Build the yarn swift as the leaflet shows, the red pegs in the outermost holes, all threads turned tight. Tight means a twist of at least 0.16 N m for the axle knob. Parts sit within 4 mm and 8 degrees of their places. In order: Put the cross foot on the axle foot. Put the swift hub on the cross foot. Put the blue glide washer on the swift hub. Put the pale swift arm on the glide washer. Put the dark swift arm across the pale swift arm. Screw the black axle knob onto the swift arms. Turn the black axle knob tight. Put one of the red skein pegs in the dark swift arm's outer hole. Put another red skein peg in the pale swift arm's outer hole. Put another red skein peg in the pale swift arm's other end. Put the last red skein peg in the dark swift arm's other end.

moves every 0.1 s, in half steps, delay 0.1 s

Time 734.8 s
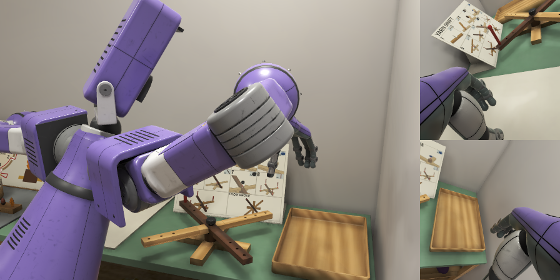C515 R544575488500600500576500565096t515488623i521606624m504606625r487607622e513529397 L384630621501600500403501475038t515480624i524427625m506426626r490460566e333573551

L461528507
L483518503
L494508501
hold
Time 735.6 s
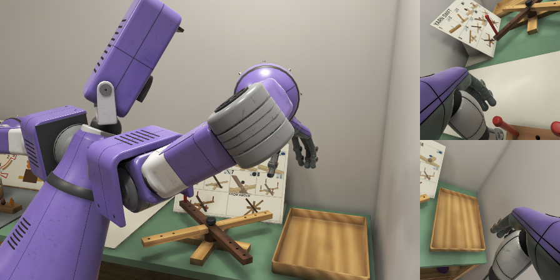C515 R544576488500600500576500565096t515488623i521606624m504606625r487607622e513529397 L377637622500600500403500475035t515479624i524428625m506428626r490460566e333575550

L502542501t500496500i500505500m500506500
L500538500t500497500i500505500m500506500
L500528500t500497500i500505500m500506500
L500516500t500496500i500505500m500506500
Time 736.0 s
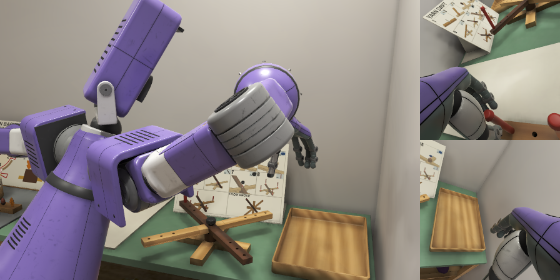C515 R544576488500600500576500565096t515488623i521606624m504606625r487607622e513529397 L377645622500600500403500475024t515474624i524435625m506435626r490460566e333577552

Li500505500m500506500
Lt500496500i500506500m500506500
Lt500496500i500506500m500506500
Lt499496500i500506500m500506500
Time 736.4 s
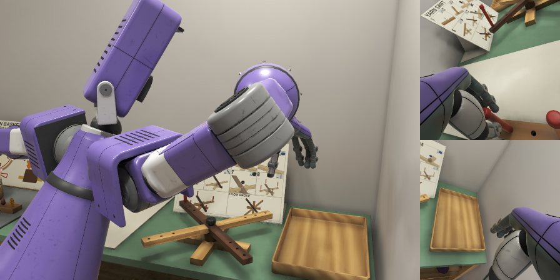C515 R544576488500600500576500565096t515488623i521606624m504606625r487607622e513529397 L377646622500600500403500475013t516470624i524442626m506443626r490460566e334577552

Lt499496500i500506499m500506499
Lt500498500i500506499
Lt501496499i499502499m500502499
Lt501490497i499502499m500503498r500500497
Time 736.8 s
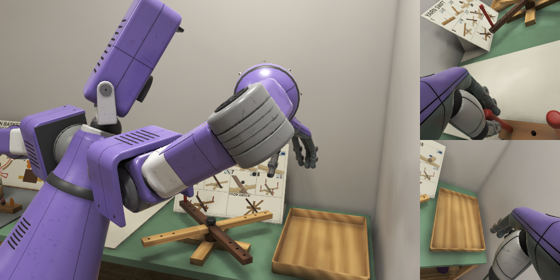C515 R544576488500600500576500565096t515488623i521606624m504606625r487607622e513529397 L377646622500600500403500475006t515469625i525447625m506447626r490460566e334577552

L500494500t501487496i498503498m500504497
L500486500t501492498i499503499m500503498r500500497
L500476500r500500497
L506470499t500494498
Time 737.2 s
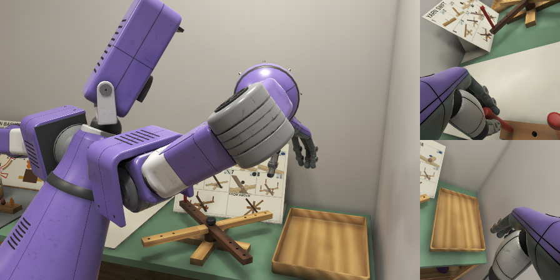C515 R544576488500600500576500565096t515488623i521606624m504606625r487607622e513529397 L377644622500600500403500475005t516466624i524446626m507447625r490460563e333577552

L529456493r500500497e496492492
L560444487e498492496
L593454481r500499497e503484509
L620474473500502500500e512484528
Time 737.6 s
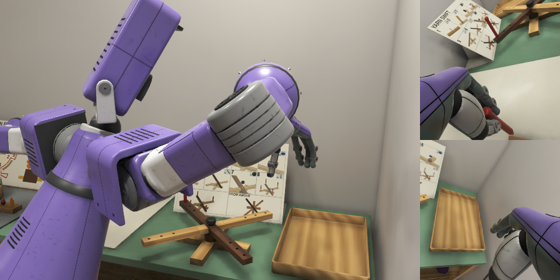C515 R544576488500600500576500565096t515488623i521606624m504606625r487607622e513529397 L385634621500600500403500475005t516467624i524446626m507447625r490460559e333575551

L631486471500506500500t500492498i499505498m499504498r500499498
L636490472500508500500t501490497m499505498r500499498
L634490471498508499500
L631490471498508499500t501489497i498506498m500505498r500499499
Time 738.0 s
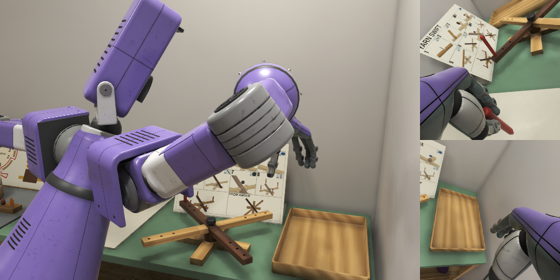C515 R544575488500600500576500565096t515488623i521606624m504606625r487607622e513529397 L412631615499600500402499479004t515466624i524446625m506447625r490458557e337571559

L631490471501508498500t501491498i499505498
L633490472501508498500t500492498m500504498
L630490473500508500500
L632490474500510500500t500492498i499504499
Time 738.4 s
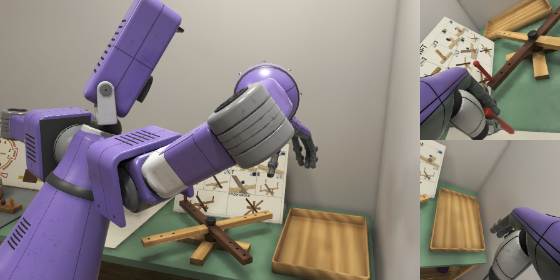C515 R544576488500600500576500565096t515488623i521606624m504606625r487607622e513529397 L440629609499600500401499485004t515466624i524446625m506447625r490457556e348570574

L632490474500510500500e600498573
L631488476500508500500e605494562
L633486475501508498500t501491497i498505498e617490556
L630492477500508500500t501489497m499505498
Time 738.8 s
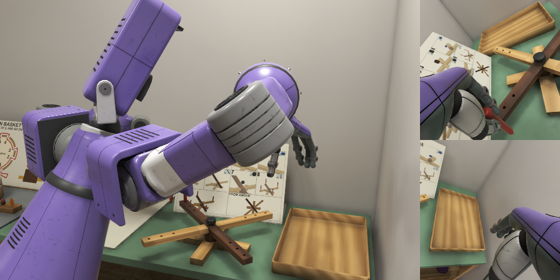C515 R544575488500600500576500565096t515488623i521606624m504606625r487607622e513529397 L468627604498600500400498492004t515466624i524446626m506447625r490457556e369569590

L632488477500508500500i498506498
L631488478500508500500
L631488478501508498500
L634488478501508498500e628494501
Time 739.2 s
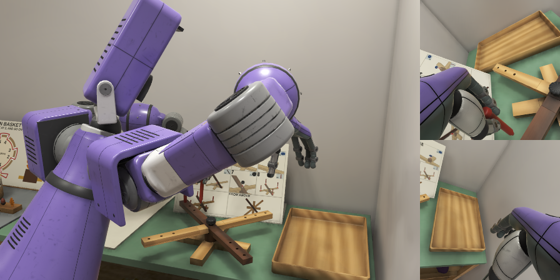C515 R544576488500600500576500565096t515488623i521606624m504606625r487607622e513529397 L496625600498600500400498498004t516466624i524446626m506447626r490457556e395568598

L631488478503508499500e632492488
L631488478503508499500e632496477
L633490480501508498500e631506464
L630492480501508498500e633508451
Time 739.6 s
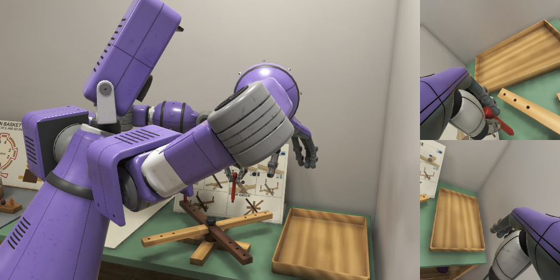C515 R544576488500600500576500565096t515488623i521606624m504606625r487607622e513529397 L523622595497600501400497504004t516466624i524446626m506447626r490457556e423567596

L616502483501508498500e620512442
L592516486501506498500
L555530494
L524536500501502498500
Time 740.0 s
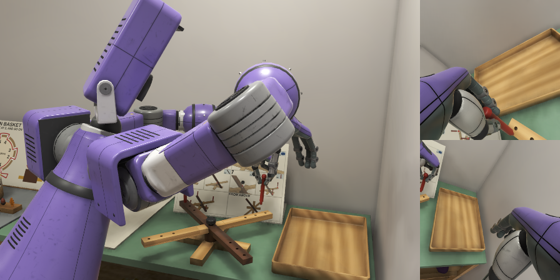C515 R545576488500600500576500565096t515488623i521606624m504606625r487607622e513529397 L546623591497600500400497509004t516466624i524446626m506447626r490457556e449570584

L505524506
L501510503t500493498i499505498m500503498
hold
hold
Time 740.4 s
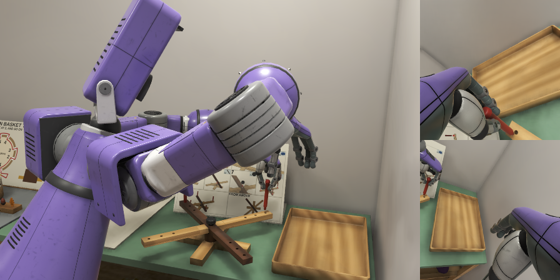C515 R544576488500600500576500565096t515488623i521606624m504606625r487607622e513529397 L548628591498600501400498510004t515466624i524446626m506447625r490457556e453573581

L497502501498500496500
L494504501495500494500
L493504500493500493500
L496502499
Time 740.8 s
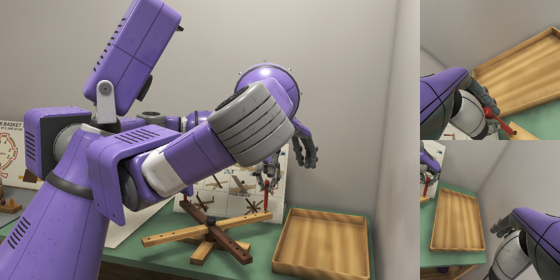C515 R544576488500600500576500565096t515488623i521606624m504606625r487607622e513529397 L547628591500600499400500510004t515466624i524446626m506447625r490457556e451574582

L497502498497500498500
hold
hold
hold
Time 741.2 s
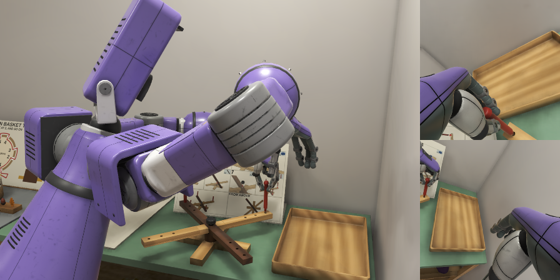C515 R544576488500600500576500565096t515488623i521606624m504606625r487607622e513529397 L547628591502600497400503510004t515466624i524446626m506447625r490457556e449575584

L503500499501500503500
L504502498
L504504498501500503500
L500508500
L500510500
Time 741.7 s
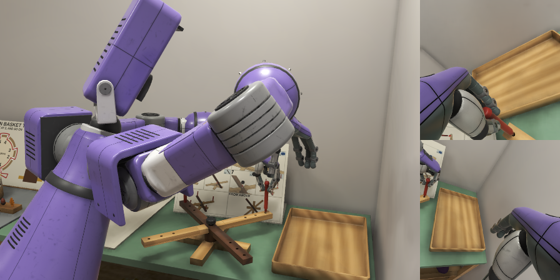C515 R544576488500600500576500565096t515488623i521606624m504606625r487607622e513529397 L547629591501600497400501510004t515466624i524446626m506447625r490457556e451575583

L499512502
L500512500
L500512500
L500512500
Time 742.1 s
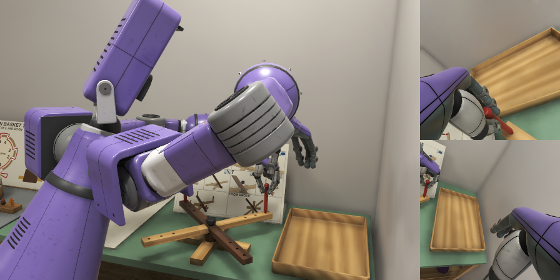C515 R544576488500600500576500565096t515488623i521606624m504606625r487607622e513529397 L547631591500600497400501510004t515466624i524446626m506447625r490457556e451576582

L500510500
L500506500
hold
Lt499493498m501503499
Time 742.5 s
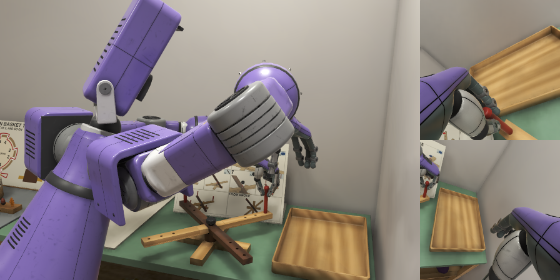C515 R544576488500600500576500565096t515488623i521606624m504606625r487607622e513529397 L547633591500600497400501510004t515466624i524446626m506447625r490457556e451578582

hold
hold
hold
Lt500494498i499504499m499503499
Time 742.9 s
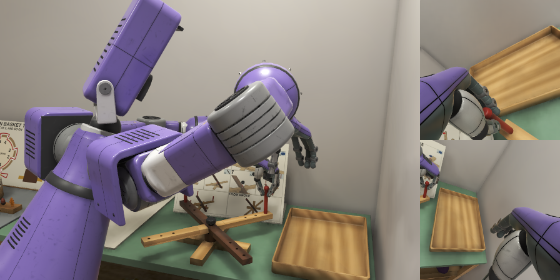C515 R544576488500600500576500565096t515488623i521606624m504606625r487607622e513529397 L547633591500600497400501510005t515466624i524446626m507447626r490457556e451578582

L500498500t500498499i500501499m500501499
Lt500501500i500499500m500499500
L500496500t500501500
L500494500t500502500i500498500m500498500
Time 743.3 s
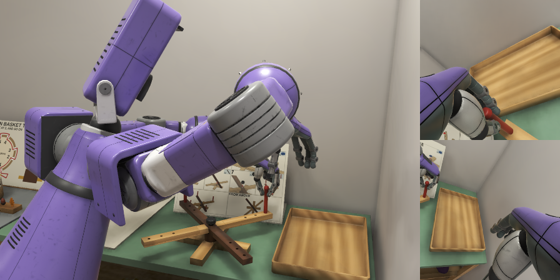C515 R544576488500600500576500565096t515488623i521606624m504606625r487607622e513529397 L547633591501600497400501510006t515467624i524446625m507446626r490457556e451578582

L500490500t500502500i500497500m500497500
L500482500t500505500i500494500m500493500r500500501
L498468499t500509500i500487500m500487500r500501505
L483440500t500513500i499486500m500484500r500501505e479460520
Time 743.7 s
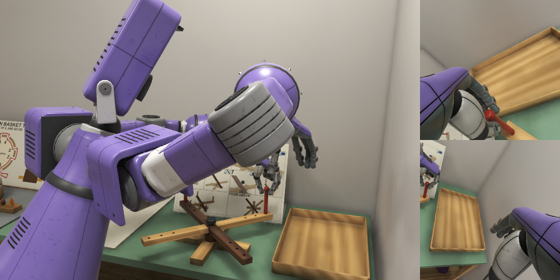C515 R544576488500600500576500565096t515488623i521606624m504606625r487607622e513529397 L547631591501600497400501510013t515470624i524442626m507442626r490457556e451576582

L462420503t500508500i499488500r500501505
L419434508t500503500r500501505
L382472506r500501504
L361500509502500501500r500501503
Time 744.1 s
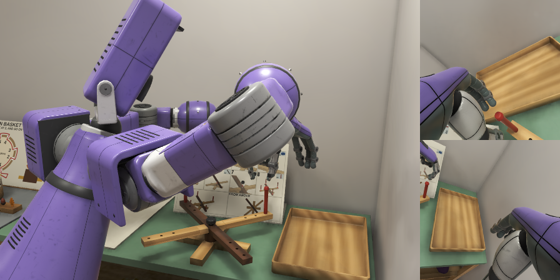C515 R545576488500600500576500565096t515488623i521606624m504606625r487607622e513529397 L539618591501600497400501510039t514481624i523427626m507427626r490459563e441568589

L359512508e359496539
L356518508e364500525
L359520508e361504511
L356524508
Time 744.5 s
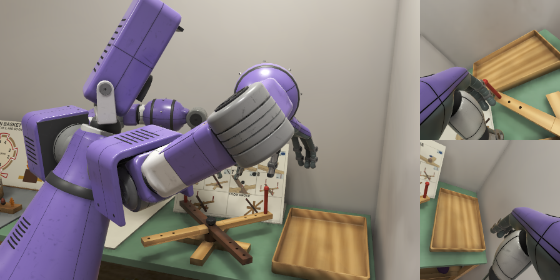C515 R544576488500600500576500565096t515488623i521606624m504606625r487607622e513529397 L514618593501600499400501509039t515480624i523427626m507426626r490460565e412567598

L359522508
L361520509
L363518508
L358518509501500503500
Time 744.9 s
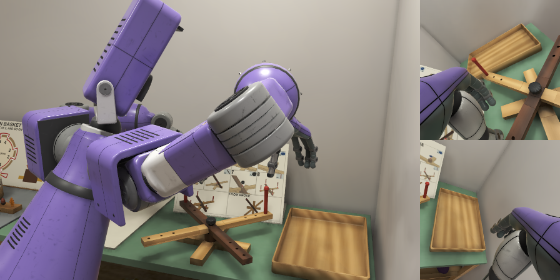C515 R544576488500600500576500565096t515488623i521606624m504606625r487607622e513529397 L481623594501600499400501509039t515480624i523427626m507426626r490460566e383569595

L356516508
L361512509
L360512510
L360510510e404500410
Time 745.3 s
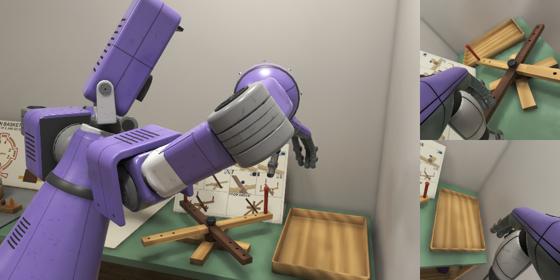C515 R544576488500600500576500565096t515488623i521606624m504606625r487607622e513529397 L452626596501600499400501509039t515480624i523427626m507426626r490460566e357570582

L358510512e413506404
L358508512502502501500e425510400
L358506512
L357508511
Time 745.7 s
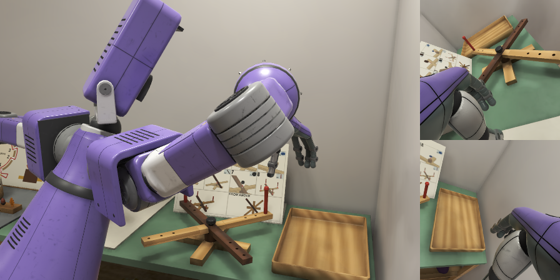C515 R544575488500600500576500565096t515488623i521606624m504606625r487607622e513529397 L423627597501600500400501509039t515480624i523427626m507426626r490460566e338570562

L358506512
L358508512e470508426
L362508510e481512443
L375514509
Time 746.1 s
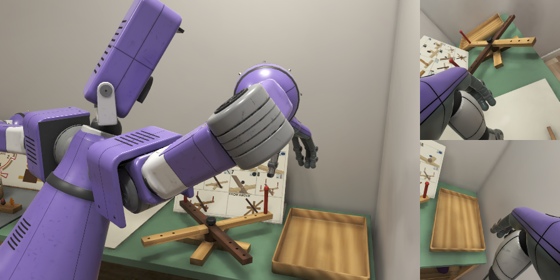C515 R544575488500600500576500565096t515488623i521606624m504606625r487607622e513530397 L393629599501600500400501510039t515480624i523427626m507426626r490460566e330571544

L391520507
L425522507501500503500
L455524505
L479518502
